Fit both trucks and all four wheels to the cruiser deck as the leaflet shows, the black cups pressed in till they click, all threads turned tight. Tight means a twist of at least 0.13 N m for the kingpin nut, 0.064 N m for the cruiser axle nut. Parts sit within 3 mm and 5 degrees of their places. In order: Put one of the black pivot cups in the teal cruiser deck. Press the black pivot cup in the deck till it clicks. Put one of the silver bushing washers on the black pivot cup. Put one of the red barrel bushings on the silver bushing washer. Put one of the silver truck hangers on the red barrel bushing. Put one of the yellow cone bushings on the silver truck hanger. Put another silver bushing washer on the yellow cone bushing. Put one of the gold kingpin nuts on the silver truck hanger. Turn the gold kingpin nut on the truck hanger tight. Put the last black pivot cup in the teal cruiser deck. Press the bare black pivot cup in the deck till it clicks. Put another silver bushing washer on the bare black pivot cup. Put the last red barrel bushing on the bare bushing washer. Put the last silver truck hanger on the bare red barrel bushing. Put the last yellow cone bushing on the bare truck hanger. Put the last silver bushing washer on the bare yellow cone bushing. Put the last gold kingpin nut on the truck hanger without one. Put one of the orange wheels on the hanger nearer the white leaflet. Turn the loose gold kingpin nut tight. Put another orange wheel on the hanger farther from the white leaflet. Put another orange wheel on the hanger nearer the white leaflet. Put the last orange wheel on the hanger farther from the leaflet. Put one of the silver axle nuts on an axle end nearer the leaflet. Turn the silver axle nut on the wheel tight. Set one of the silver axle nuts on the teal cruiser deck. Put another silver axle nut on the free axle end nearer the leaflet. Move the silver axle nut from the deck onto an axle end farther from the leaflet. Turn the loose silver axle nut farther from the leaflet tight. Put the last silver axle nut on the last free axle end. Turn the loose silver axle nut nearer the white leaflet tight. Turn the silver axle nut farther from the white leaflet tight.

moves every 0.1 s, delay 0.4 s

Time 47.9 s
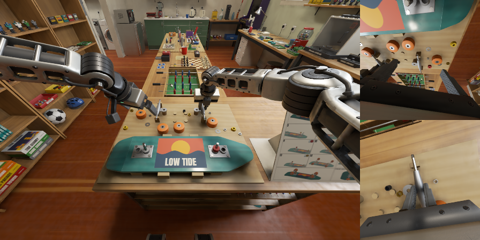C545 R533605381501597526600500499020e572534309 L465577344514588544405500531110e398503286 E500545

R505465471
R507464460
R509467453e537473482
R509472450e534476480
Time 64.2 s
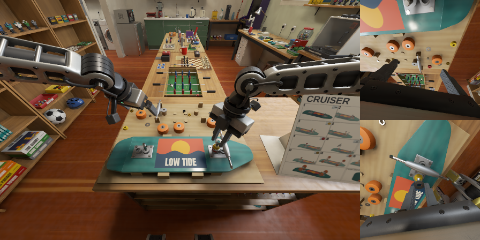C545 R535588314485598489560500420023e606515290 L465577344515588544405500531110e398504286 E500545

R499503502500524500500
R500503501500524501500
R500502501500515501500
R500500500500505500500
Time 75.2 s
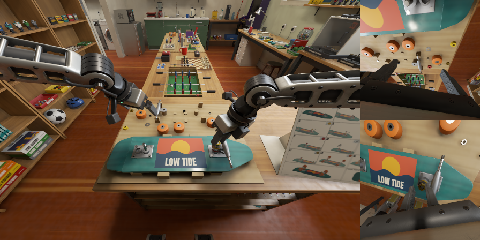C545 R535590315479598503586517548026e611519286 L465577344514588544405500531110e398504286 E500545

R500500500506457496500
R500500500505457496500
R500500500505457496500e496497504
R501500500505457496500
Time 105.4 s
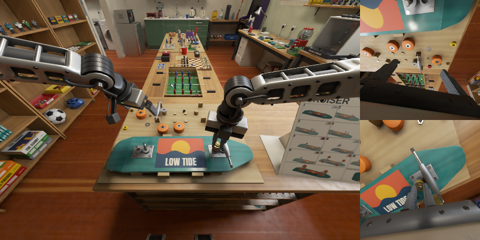C545 R536593316500600499588500452016e602516294 L465577344515588544405500531110e398504286 E500545

R500500502501524499500
R501500502501544499500e497496501
R501500502500533500500
R501500502500512500500
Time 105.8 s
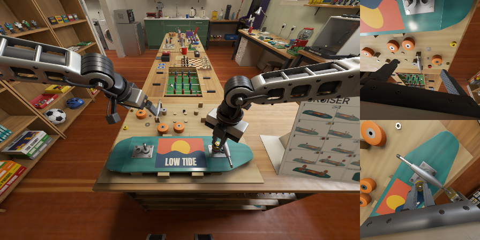C545 R536593316500600500576500435016e602516294 L465577344514588544405500531110e398504286 E500545

hold
hold
R501500502501517500500
R501500502501530500500
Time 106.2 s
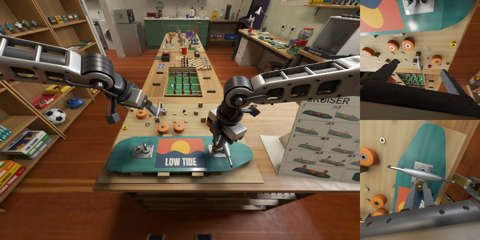C545 R536594316500600500544500410016e601516294 L465577344515588545405500531110e398504286 E500545

R501500502500522500500
R501500502500508499500
hold
hold
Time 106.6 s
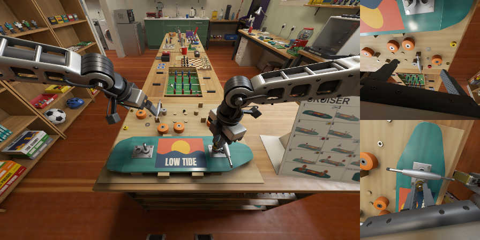C545 R536594316500600500526500404016e601516294 L465577344515588544405500531110e398504286 E500545

R501500502501500500510
R501500502501500500508
hold
hold
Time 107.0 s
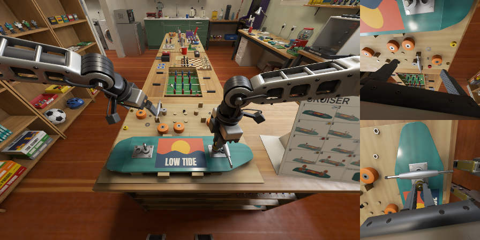C545 R536594316500600500513500401016e601516294 L465577344515588544405500531110e398504286 E500545

R500500499500496500500
R500500499500477500500
R500500500500456500500e499499500
R500499500500446499500
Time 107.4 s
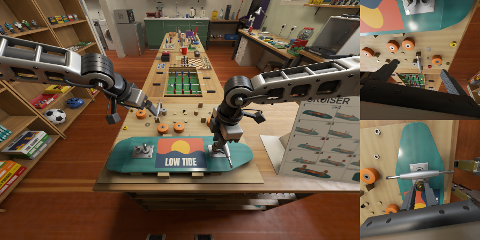C545 R536594316500600500513500401024e601516294 L465577344514588544405500531110e398504286 E500545

R500499500500444499500
R500500500500444500500
R500500500500444500500e501501500
R500500500500444500500
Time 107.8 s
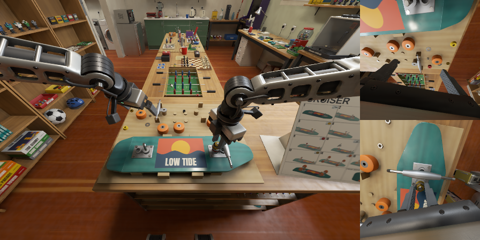C545 R536593316500600500545500411024e601516294 L465577344514588544405500531110e398504286 E500545

R500500500500444500500
R500500500500444500500e499500500
R500500500500448500476
R500500500500467500500
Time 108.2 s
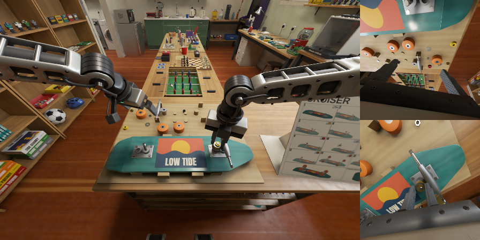C545 R536593316500600500596500474024e601517294 L465577344514588544405500531110e398504286 E500545

R500500500500488500500
hold
R500500500500504500500
R500500500500524500500
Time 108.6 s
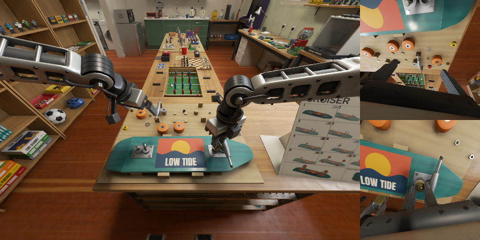C545 R536593316500600500585500552017e602517294 L465577344514588544405500531110e398504286 E500545

R500500500500542500500
R500500500500533500500
hold
R500500500500503500500
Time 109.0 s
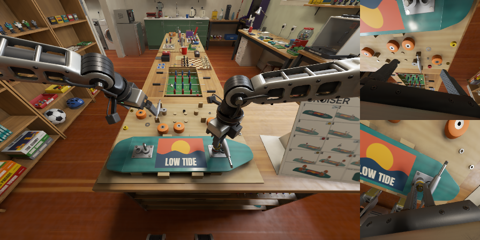C545 R536593316500600500580500560016e602517294 L465577344515588544405500531110e398504286 E500545

hold
R500500500500505500500
R500500500500525500500e499497500
R500500500500543500500
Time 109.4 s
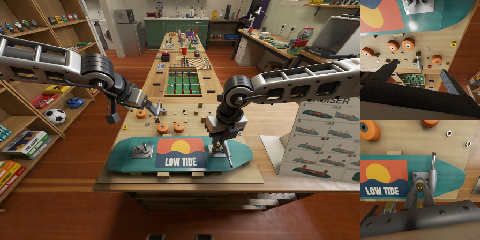C545 R536593316500600500597500523016e602517294 L465577344514588544405500531110e398504286 E500545

R500500500500534500500
hold
hold
hold
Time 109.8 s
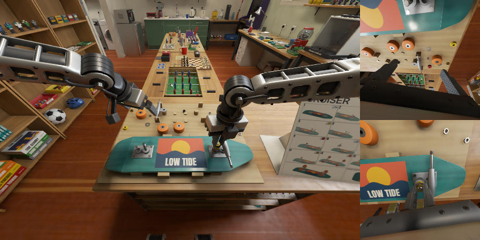C545 R536593316500600500600500508016e602517294 L465577344514588544405500531110e398504286 E500545

R499500500500502500510 L508502508498489492460
R499500500500502500508 L518504517496476483460
L525508524494467477460
R501499500 L528511527492462473460
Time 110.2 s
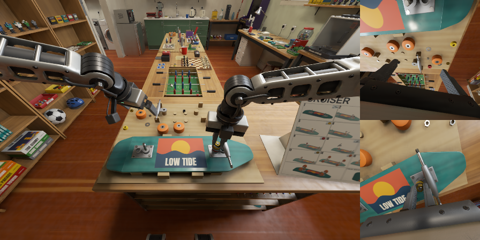C545 R536593316500600500598500480017e602517294 L465577344514588544405500531110e398503286 E500545

R500492500 L530514528490460471461e519519521
R500485500 L529515528489460471500e521519520
R500488500 L529516527488460471500e522522519
L529517527486460470500e521525517
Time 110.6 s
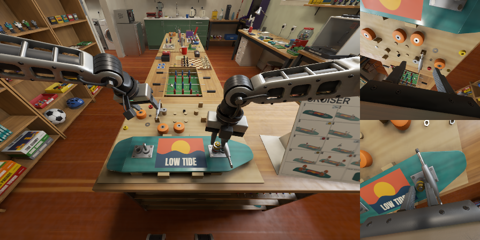C545 R536593316500600500598500478025e601517294 L471578351519587545402521501065e402507291 E500545

L529518527485461470500
L528518527484461470500
L528519526483462471500
L527520526482462471500
